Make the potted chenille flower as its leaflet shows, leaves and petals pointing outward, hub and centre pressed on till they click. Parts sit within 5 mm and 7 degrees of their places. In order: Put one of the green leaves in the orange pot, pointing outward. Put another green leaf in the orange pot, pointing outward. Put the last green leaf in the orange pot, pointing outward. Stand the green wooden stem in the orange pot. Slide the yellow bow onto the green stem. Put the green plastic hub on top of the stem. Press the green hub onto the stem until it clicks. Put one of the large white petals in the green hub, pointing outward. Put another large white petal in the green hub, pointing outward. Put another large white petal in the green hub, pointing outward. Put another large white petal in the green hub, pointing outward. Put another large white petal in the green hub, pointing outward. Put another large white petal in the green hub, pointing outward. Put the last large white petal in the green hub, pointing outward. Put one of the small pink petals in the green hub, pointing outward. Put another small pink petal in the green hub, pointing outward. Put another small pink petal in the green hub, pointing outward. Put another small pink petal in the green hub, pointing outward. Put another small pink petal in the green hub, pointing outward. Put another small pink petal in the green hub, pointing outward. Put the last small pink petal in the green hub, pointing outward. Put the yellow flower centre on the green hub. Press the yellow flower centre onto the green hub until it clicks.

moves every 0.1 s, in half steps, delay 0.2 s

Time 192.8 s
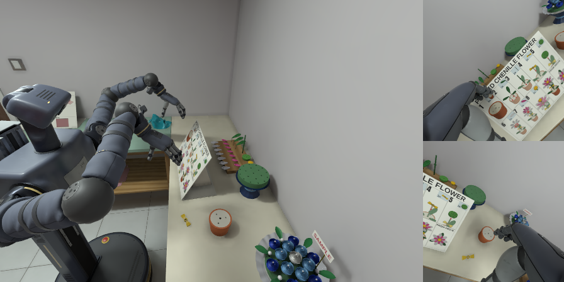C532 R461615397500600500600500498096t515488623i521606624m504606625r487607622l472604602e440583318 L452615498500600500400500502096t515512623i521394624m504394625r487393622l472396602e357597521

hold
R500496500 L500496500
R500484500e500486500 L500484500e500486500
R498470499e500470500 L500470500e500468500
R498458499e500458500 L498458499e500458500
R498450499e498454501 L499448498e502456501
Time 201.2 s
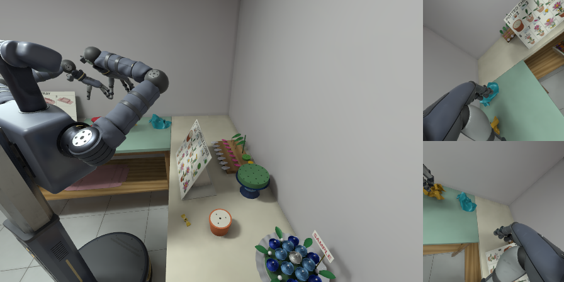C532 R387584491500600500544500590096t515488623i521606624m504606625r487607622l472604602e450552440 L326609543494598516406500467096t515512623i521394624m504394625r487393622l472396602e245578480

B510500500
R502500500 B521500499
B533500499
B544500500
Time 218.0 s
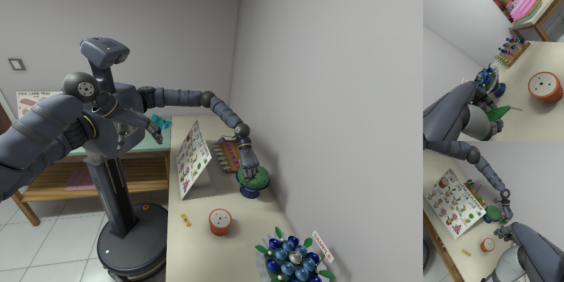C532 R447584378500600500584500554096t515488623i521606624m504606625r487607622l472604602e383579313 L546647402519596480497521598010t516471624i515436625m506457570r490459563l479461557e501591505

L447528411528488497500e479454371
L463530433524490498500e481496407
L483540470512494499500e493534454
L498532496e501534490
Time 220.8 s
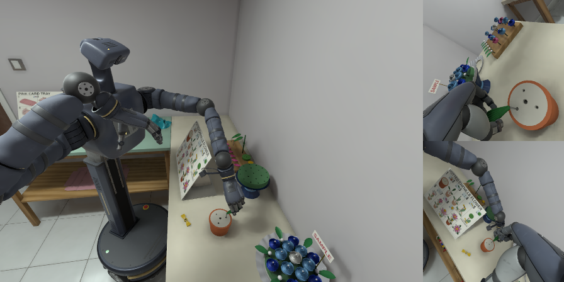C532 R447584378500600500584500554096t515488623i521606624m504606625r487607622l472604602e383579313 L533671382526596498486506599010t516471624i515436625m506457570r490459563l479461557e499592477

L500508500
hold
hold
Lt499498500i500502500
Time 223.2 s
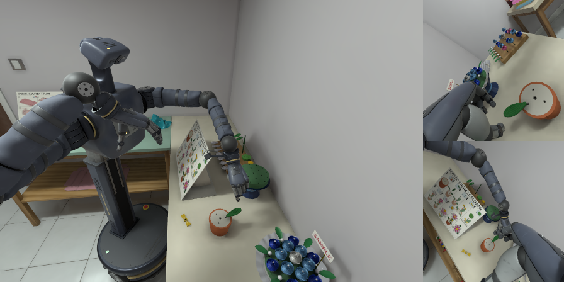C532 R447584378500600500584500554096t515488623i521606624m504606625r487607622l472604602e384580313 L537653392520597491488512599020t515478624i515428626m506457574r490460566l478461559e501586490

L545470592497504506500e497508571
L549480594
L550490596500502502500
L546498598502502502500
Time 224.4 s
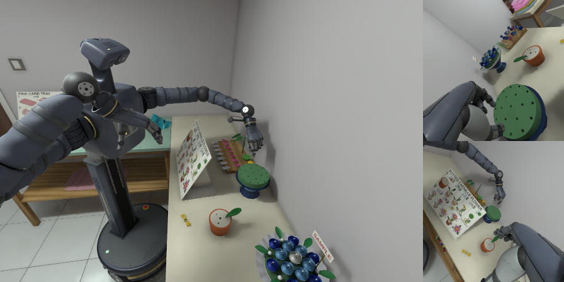C532 R447584378500600500584500554096t515488623i521606624m504606625r487607622l472604602e384580313 L564641455519597485492517598020t515478624i515428626m506457574r490460566l478461559e494593533

L517494607495498488500
L515496607495498488500
L511496607495498488500
L507496608495496488500
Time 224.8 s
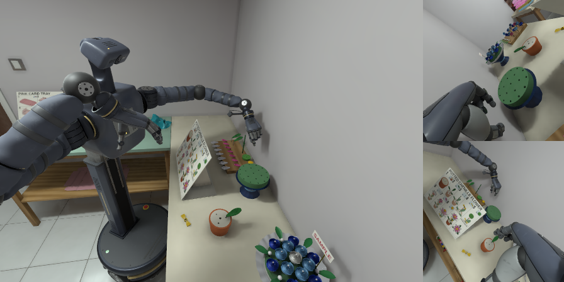C532 R447584378500600500584500554096t515488623i521606624m504606625r487607622l472604602e384580313 L568641475527595483493520598020t515478624i515428626m506457574r490460566l478461559e487595545

L503500608497496492500e466496540
L501506608499496494500
L498510605
L492518605502496500500
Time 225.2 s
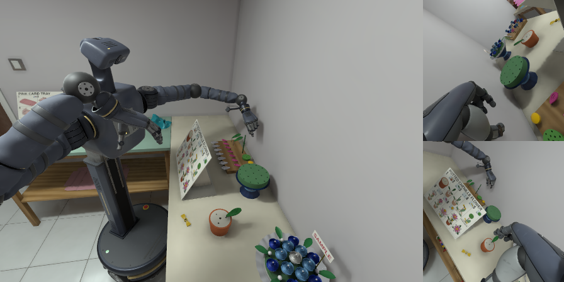C532 R447584378500600500584500554096t515488623i521606624m504606625r487607622l472604602e384580313 L570640502535591480492524597020t515478624i515428626m506457574r490460566l478461559e479596555

L488524604504494504500
L482528600507494507500
L477534595509494511500
L473542591511492513500
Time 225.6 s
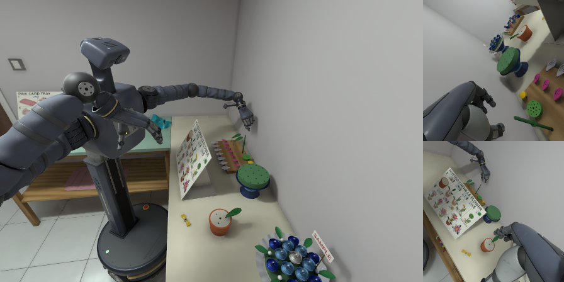C532 R447584378500600500584500554096t515488623i521606624m504606625r487607622l472604602e384580313 L568644525535592483489522597020t515478624i515428626m506457574r490460566l478461559e474596560

L467546590513492513500
L460548586515494511500
L454548579518496500500
L449548571517496490500
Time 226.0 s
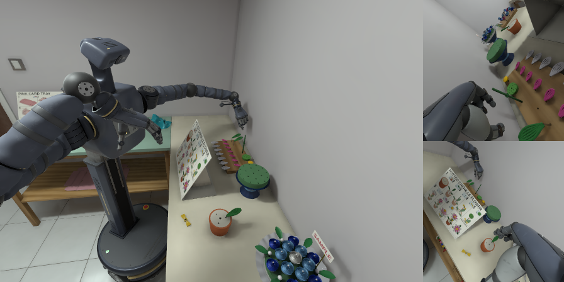C532 R447584378500600500584500554096t515488623i521606624m504606625r487607622l472604602e384580313 L561654546528596493482513597020t515478624i515428626m506457574r490460566l478461559e471597563

L465550548513496487500
L486548521509498487500
L500530504
L502510500
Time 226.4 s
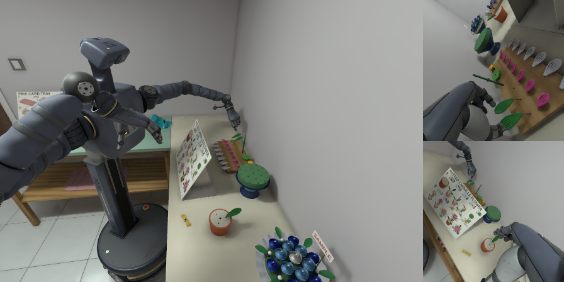C532 R446584378500600500584500554096t515488623i521606624m504606625r487607622l472604602e384580313 L552665559534594504479503598020t515478624i515428626m506457574r490460566l478461559e462596569

hold
hold
hold
hold
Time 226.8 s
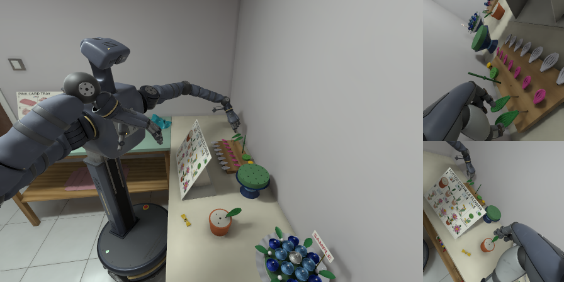C532 R447584378500600500584500554096t515488623i521606624m504606625r487607622l472604602e384580313 L553667559535593505480503598020t515478624i515428626m506457574r490460566l478461559e461596570

L508522501500500498500
L514542501500498498500e521512484
L518548500500498498500
L518542502
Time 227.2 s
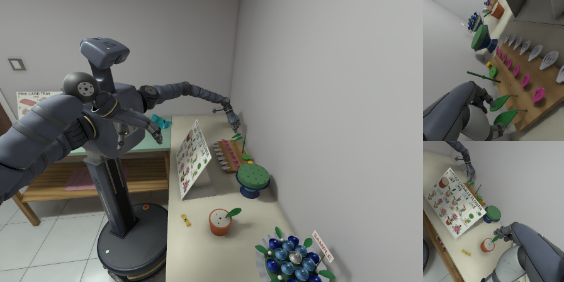C532 R447584378500600500584500554096t515488623i521606624m504606625r487607622l472604602e384580313 L554670559536593505479503598020t515478624i515428626m506457574r490460566l478461559e462597569

L512538501
L508526501
L504512502
hold
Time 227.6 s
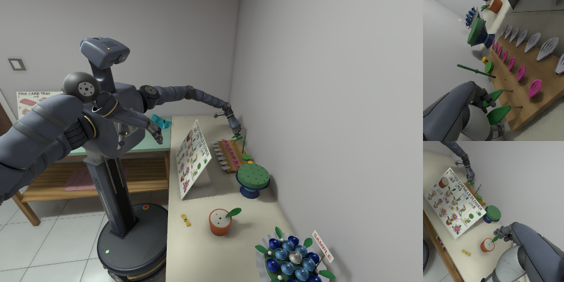C532 R447584378500600500584500554096t515488623i521606624m504606625r487607622l472604602e384580313 L557679560537593505479503598020t515478624i515428626m506457574r490460566l478461559e468602564

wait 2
L500500500
Lt500495500i500505500
hold
Lt500495500i500506500
Lt500496500i500506500
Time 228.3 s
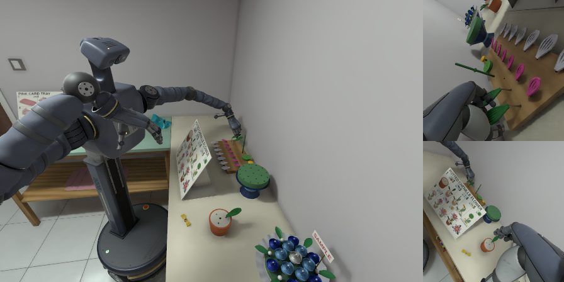C532 R447584378500600500584500554096t515488623i521606624m504606625r487607622l472604602e384580313 L557680560537593505479503598020t515478624i515428626m506457574r490460566l478461559e469603563

Lt500499500i500506500
Lt500497499i500503499m500500499
Lm500500498r500499498l501500498
Lm500500497
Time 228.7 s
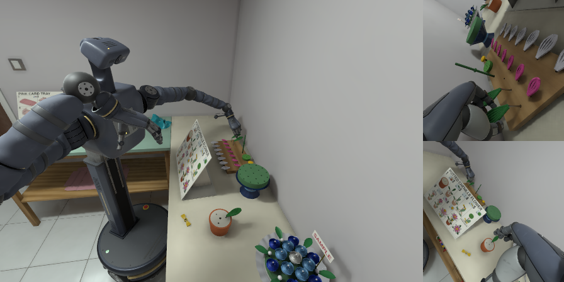C532 R447584378500600500584500554096t515488623i521606624m504606625r487607622l472604602e384580313 L557680560537593505479503598013t515473625i515434626m507457574r490460566l478461559e469603563

Lr500499498
hold
hold
hold
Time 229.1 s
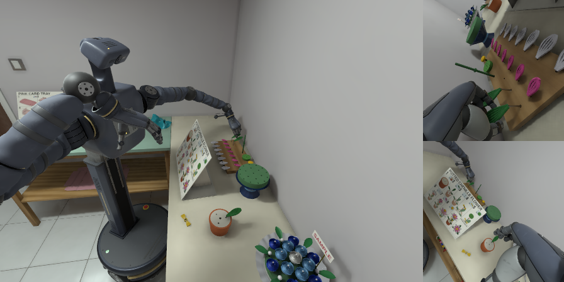C532 R447584378500600500584500554096t515488623i521606624m504606625r487607622l472604602e384580313 L557680560537593505479503598012t515473624i515434625m507457572r490459564l479461558e469603563

hold
hold
hold
hold
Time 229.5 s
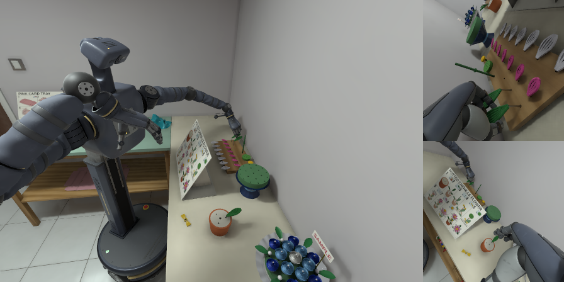C532 R447584378500600500584500554096t515488623i521606624m504606625r487607622l472604602e384580313 L557680560537593505479503598012t515473624i515434625m507457571r491459563l479461557e469603563

L500492500
L500482500e491498507
L500478500e489494507
L500478498500500502500e492492505
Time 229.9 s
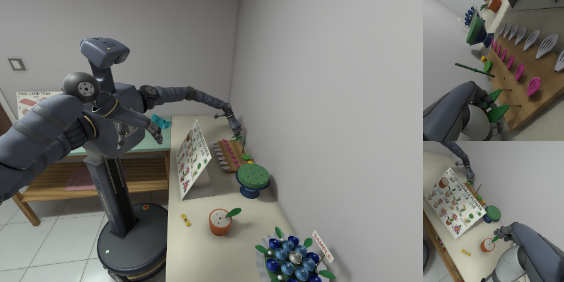C532 R447584378500600500584500554096t515488623i521606624m504606625r487607622l472604602e384580313 L557679560537593505479503598012t515473624i515434625m507457571r491459563l479461557e469603563

L502472484499500510500e502492498
L505468467496502519500
L507456447497502530500
L509440433500500540500
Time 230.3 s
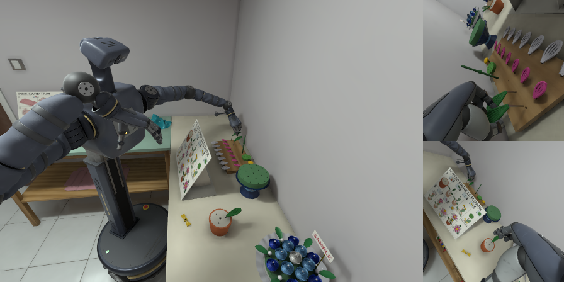C532 R447584378500600500584500554096t515488623i521606624m504606625r487607622l472604602e384579313 L557674559534594505479503598012t515473624i515435625m507457571r491459563l479461557e468602564

L508430423506496544500
L504428421514494543500
L498430424528488537500m500500499r499500499l500499499
L493434428539482530500
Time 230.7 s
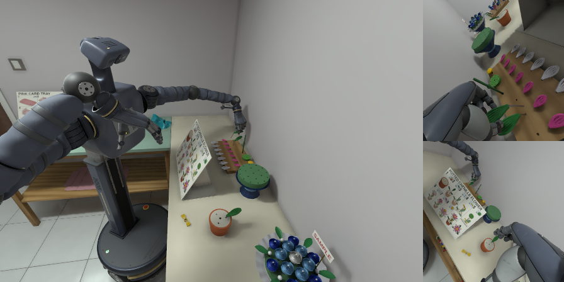C532 R447584378500600500584500554096t515488623i521606624m504606625r487607622l472604602e383579313 L558662545508600505478497598012t515473624i515435625m507457571r491459563l479461557e477599557

L489444429541472526500l500500499
Re500502500 L487454425536460523500e525466469
L484464423528452521500
L482468423520446520500
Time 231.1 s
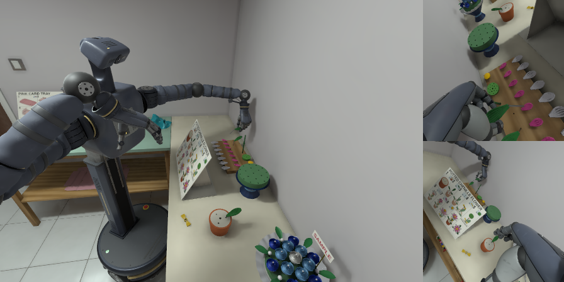C532 R447584378500600500584500554096t515488623i521606624m504606625r487607622l472604602e383579313 L556650532485595526472471591012t515472624i515435625m507457570r490459563l479460557e484592550

L481474426512442519500
L481478428508442517500
L481482430505440514500
L481486430505438510500e503488492
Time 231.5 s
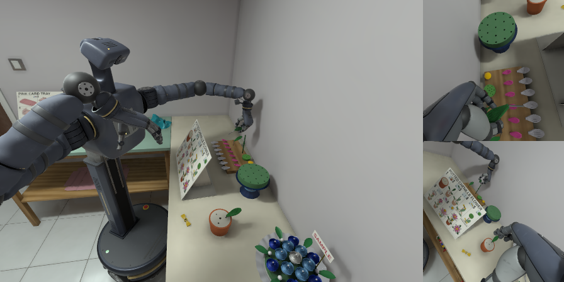C532 R447584378500600500584500554096t515488623i521606624m504606625r487607622l472604602e384580313 L551641513456584531446447565012t515472624i515435625m507457570r490459562l479460556e488587544

L479492432508438503500e504488496
L480498438514440499500i500502500e500488498
L481510448521444490500
L484518455530450479500
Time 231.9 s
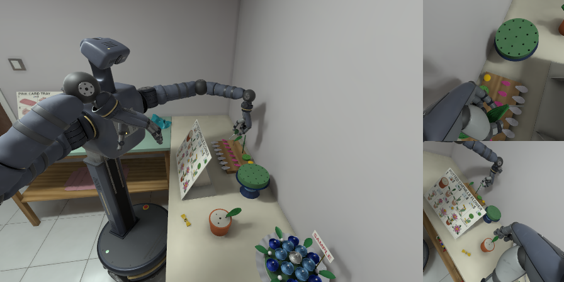C532 R447584378500600500584500554096t515488623i521606624m504606625r487607622l472604602e384579313 L546637497440579511427440533012t515472624i515435625m507457570r490459562l479460556e490585541

L482522462537456472500i501503499
L478518460539462468500t500497500
L473510452539464464500i500503499e518476460
L469504449539466464500i500502500e526468437
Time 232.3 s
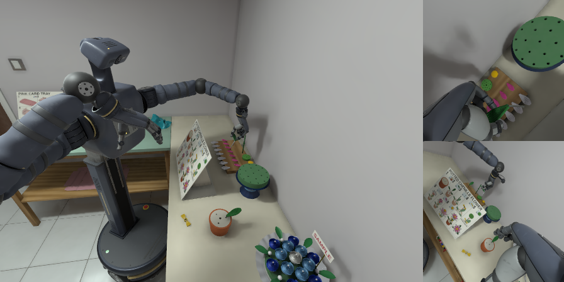C532 R447584378500600500584500554096t515488623i521606624m504606625r487607622l472604602e383579313 L543641487449586507414450490011t515472624i515435625m507457570r490459562l479460556e490583540

L467498447539468466500
L466496445537470468500
L473496452532476475500e523482409
L480496464524484482500e514476420
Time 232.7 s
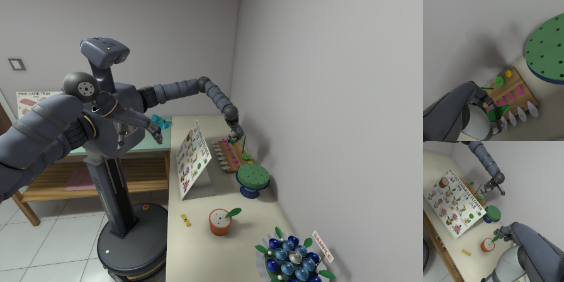C532 R447584378500600500584500554096t515488623i521606624m504606625r487607622l472604602e383579313 L537642477469592523411481458011t515472624i516435626m507457570r490459562l479460556e496577527

L488496481515490490500e505482453
hold
hold
hold
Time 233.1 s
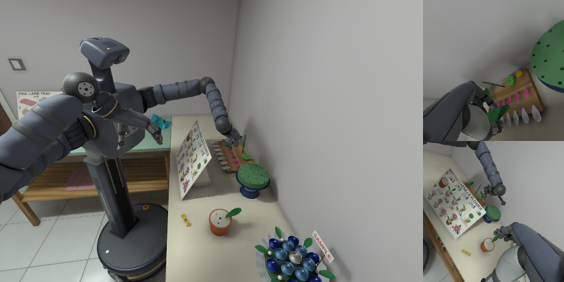C532 R447584377500600500584500554096t515488623i521606624m504606625r487607622l472604602e383579313 L533642469479591536416503445011t515472624i516435626m507457570r490459562l479460556e499574511

B500500499
B500500491
B500500476
R498500498 L500500496 B500500459
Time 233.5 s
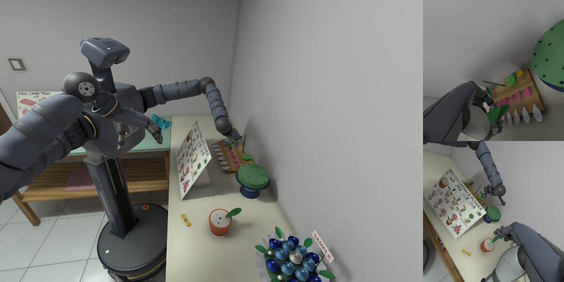C532 R447584378500600500584500554096t515488623i521606624m504606625r487607622l472604602e383579313 L533642470479590537417503444011t515472624i516435626m507457570r490459562l479460556e499574511

B500500446
R495500495 L497498494500502500500 B500500437
B500500432
B500500432
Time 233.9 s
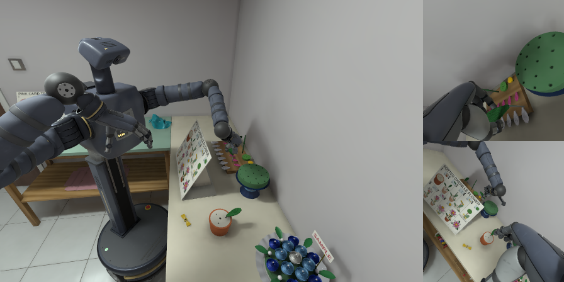C532 R438584371500600500590500544096t515488623i521606624m504606625r487607622l472604602e368579314 L534642453483590539411503454011t515472624i516435626m507457570r490459562l479460556e505574497

B500500437
B500500445
B500500457
R503500501 B500500473
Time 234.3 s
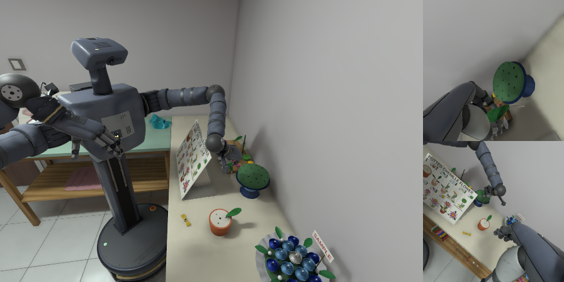C532 R422584362500600500596500527096t515488623i521606624m504606625r487607622l472604602e340580320 L531642425490590542404503471011t515472624i516435626m507457570r490459562l479460556e511574472

L502500504 B500500489
R505500504 L503500505
hold
L501500502
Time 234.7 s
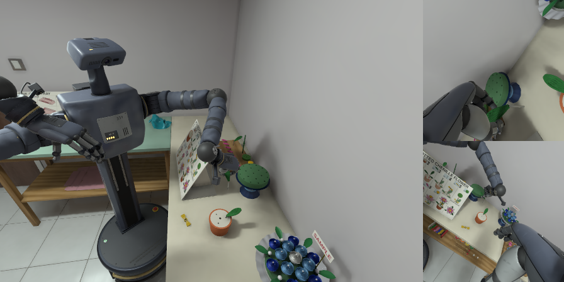C532 R411584357500600500599500516096t515488623i521606624m504606625r487607622l472604602e328580324 L526641408495590543402503482011t515472624i516435626m507457570r490459562l479460556e512574460

hold
hold
L500512500493502499500
L499524498487504498500
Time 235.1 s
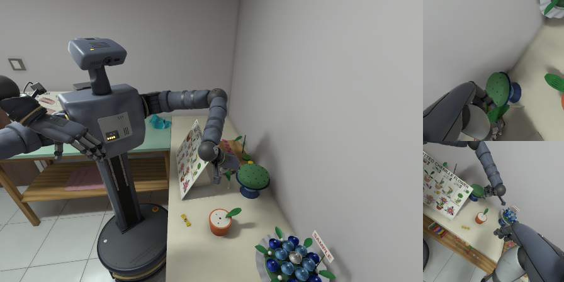C532 R412584358500600500599500516096t515488623i521606624m504606625r487607622l472604602e328580324 L527641409495590542402503482011t515472624i516435626m507457570r490459562l479460556e512574460

L490526490491496496500
L479520475498484496500
L469512460513468499500e470496407
L460506449527454503500e447488374
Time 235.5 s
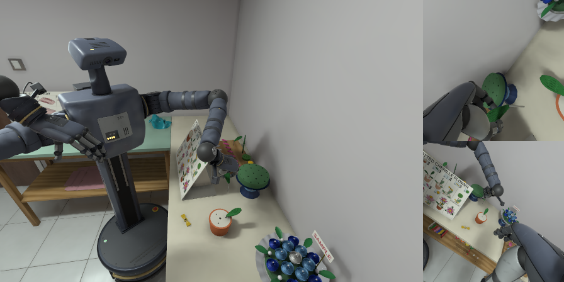C532 R412584358500600500599500516096t515488623i521606624m504606625r487607622l472604602e328580324 L526645408496593537402503482011t515472624i516435626m507457570r490459562l479460556e513576461

L456512440524446503500e435508369
L453528439512448500500e439534390
L464532456495464498500e466530441
L479532475483482498500
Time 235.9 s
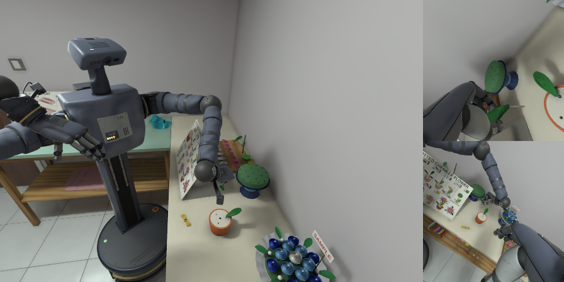C532 R412584358500600500599500516096t515488623i521606624m504606625r487607622l472604602e328580324 L517648397482587546412507453011t515472624i516435626m507457570r490459562l479460556e503576437

L492538490485494501500
L499542498
L502530499
hold
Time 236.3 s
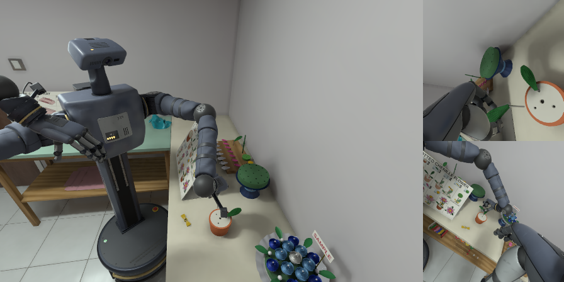C532 R412584358500600500599500516096t515488623i521606624m504606625r487607622l472604602e328580324 L511655390475589537422504438011t515472624i516435626m507457570r490459562l479460556e499582430

Lt501497499i500503499
hold
hold
hold
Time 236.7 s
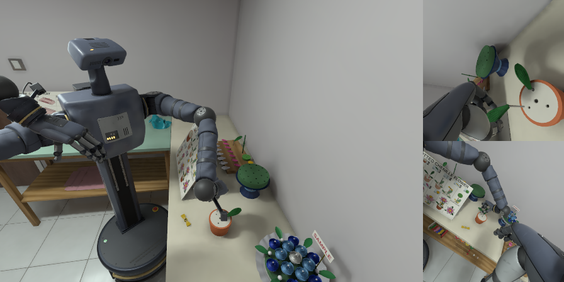C532 R412584358500600500599500516096t515488623i521606624m504606625r487607622l472604602e328580324 L512660390475590536422503438011t515472624i516435626m507457570r490459562l479460556e499584430

L500512500503502501500
L499520498506504503500
L497520499
L500514500501502502500
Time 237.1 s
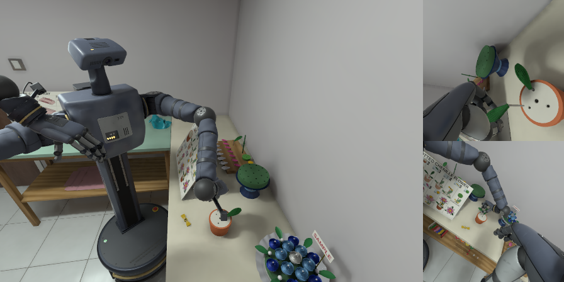C532 R412584358500600500599500516096t515488623i521606624m504606625r487607622l472604602e328580324 L512660390475589537421503438010t516471624i515436625m507457570r490459562l479460556e499585430

L501512502
L501510502
L500508500
L500508500
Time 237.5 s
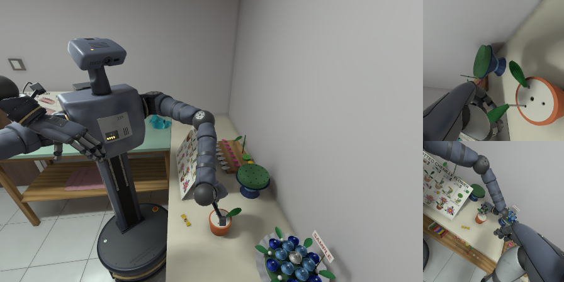C532 R412584358500600500599500516096t515488623i521606624m504606625r487607622l472604602e328580324 L511664390474588539420503440010t516471624i515436625m507457570r490459562l479460556e498588428

L500510500
L500510500
hold
hold
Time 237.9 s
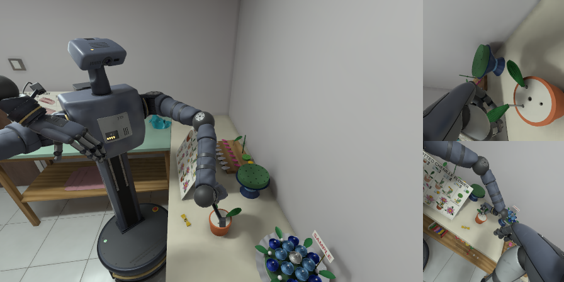C532 R412584358500600500599500516096t515488623i521606624m504606625r487607622l472604602e328580324 L512666390474588539420503440010t516471624i515436625m507457570r490459562l479460556e498589428

hold
L500508500
L500520500
L500526500
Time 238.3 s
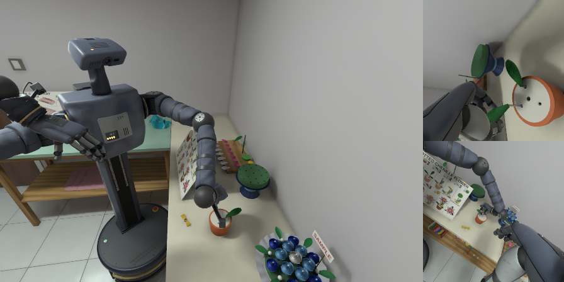C532 R412584358500600500599500516096t515488623i521606624m504606625r487607622l472604602e328580324 L512667390474588539420503440010t516471624i515436625m507457570r490459562l479460556e497590428

L500526500
L498524501
L500518500
Le495498496
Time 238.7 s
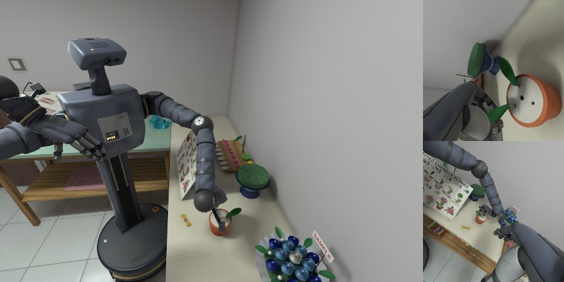C532 R412584358500600500599500516096t515488623i521606624m504606625r487607622l472604602e328580324 L511673390474588539420503440010t516471624i515436625m507457570r490459562l479460556e497593427

hold
hold
hold
Lt500499500i500501500
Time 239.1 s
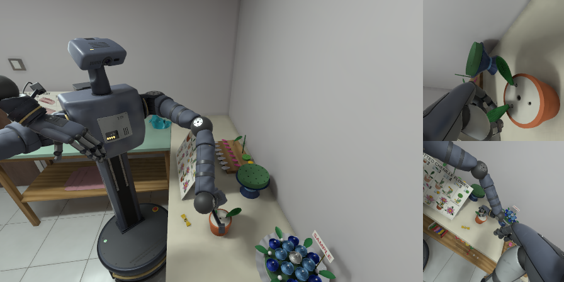C532 R412584358500600500599500516096t515488623i521606624m504606625r487607622l472604602e328579324 L512674390474588539420503440010t516471624i515436625m507457570r490459562l479460556e496594426

Lt500501500i500501500
Lt500502500i500498500
Lt500503500i500497500
Lt500504500i500496500
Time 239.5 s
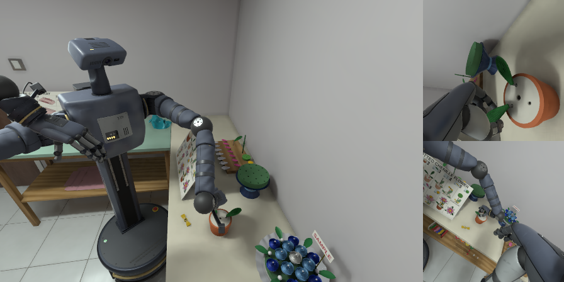C532 R412584358500600500599500516096t515488623i521606624m504606625r487607622l472604602e328580324 L511674390474588539420503440011t516472624i515436625m507457570r490459562l479460556e496594426

Lt500504500i500495500m500500501r500500501l500500501
Lt500503500i500496500m500500502r500500502l500500502
Lt500502500i500497500
Lm500500503r500500502l500500502
